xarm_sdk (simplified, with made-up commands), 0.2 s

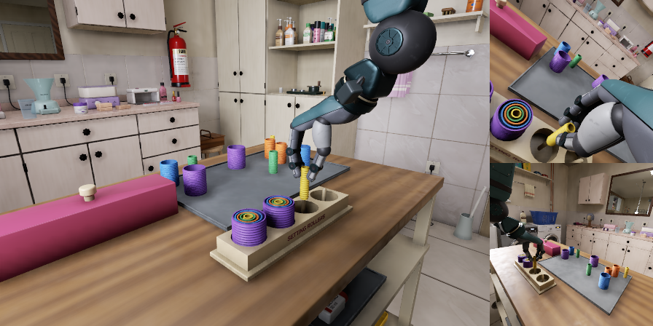R 431 21 103, 4 6 -100, 100 -7 4, 7, tips 16 36 124, 24 58 125, 6 58 125. Camera 138 417 274, 72 -62 -30, -66 -75 -2
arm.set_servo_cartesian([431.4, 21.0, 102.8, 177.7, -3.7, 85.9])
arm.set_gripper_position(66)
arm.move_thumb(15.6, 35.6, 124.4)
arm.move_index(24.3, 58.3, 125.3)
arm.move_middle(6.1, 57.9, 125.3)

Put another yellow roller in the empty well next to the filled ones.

arm.set_servo_cartesian([431.5, 21.0, 87.7, 177.3, -3.6, 86.2])
arm.set_gripper_position(0)
arm.move_thumb(15.2, 42.9, 122.3)
arm.move_index(22.9, 55.5, 124.0)
arm.move_middle(5.8, 54.4, 123.8)
